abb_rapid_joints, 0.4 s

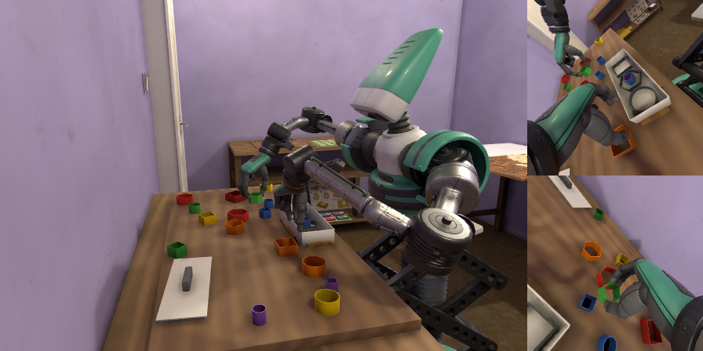R joints 138 67 -116 128 75 -61 50, 500 -176 925, 1 -1 -100, 96 27 1, 35, tips 15 20 124, 24 70 126, 7 69 125, -10 42 56, -22 42 51. L joints 80 52 -55 118 104 -78 -29, 427 76 916, -2 -2 -100, 2 100 -2, 63, tips 15 -7 124, 24 -86 125, 7 -86 126, -10 -40 66, -21 -39 59. Torso joints 155. Base. Camera 681 980 1282, -18 -95 -24, -98 19 -3
T_ROB_R: MoveAbsJ [138.0,66.9,-115.7,128.0,75.4,-60.9,50.4], vmax, fine, tool0;
T_ROB_R: g_MoveTo 35.0;
T_ROB_R: Set_thumb [15.2,19.6,124.2];
T_ROB_R: Set_index [23.9,69.8,125.5];
T_ROB_R: Set_middle [6.7,69.3,125.2];
T_ROB_R: Set_ring [-10.1,42.4,56.1];
T_ROB_R: Set_little [-22.0,41.6,50.8];
T_ROB_L: MoveAbsJ [79.9,52.1,-54.8,117.8,103.5,-77.6,-29.0], vmax, fine, tool0;
T_ROB_L: g_MoveTo 63.4;
T_ROB_L: Set_thumb [14.8,-7.4,124.5];
T_ROB_L: Set_index [23.8,-85.8,125.4];
T_ROB_L: Set_middle [6.6,-85.9,125.6];
T_ROB_L: Set_ring [-10.1,-40.4,65.7];
T_ROB_L: Set_little [-21.1,-39.3,59.1];
Set_torso [155.2];
Set_base [0.0,0.0,0.0];

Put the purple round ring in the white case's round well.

T_ROB_R: MoveAbsJ [136.5,67.1,-114.1,129.4,83.4,-54.1,33.6], vmax, fine, tool0;
T_ROB_R: g_MoveTo 20.5;
T_ROB_R: Set_thumb [16.1,31.6,122.2];
T_ROB_R: Set_index [23.3,64.3,124.4];
T_ROB_R: Set_middle [6.3,62.7,123.3];
T_ROB_R: Set_ring [-10.6,41.9,56.7];
T_ROB_R: Set_little [-21.3,41.7,51.5];
T_ROB_L: MoveAbsJ [78.1,57.9,-51.7,109.6,108.6,-81.8,-41.8], vmax, fine, tool0;
T_ROB_L: g_MoveTo 63.2;
T_ROB_L: Set_thumb [14.9,-7.2,124.5];
T_ROB_L: Set_index [23.8,-86.0,125.4];
T_ROB_L: Set_middle [6.6,-86.1,125.6];
T_ROB_L: Set_ring [-10.1,-40.4,65.8];
T_ROB_L: Set_little [-21.5,-39.3,58.5];
Set_torso [156.2];
Set_base [0.1,0.0,0.0];
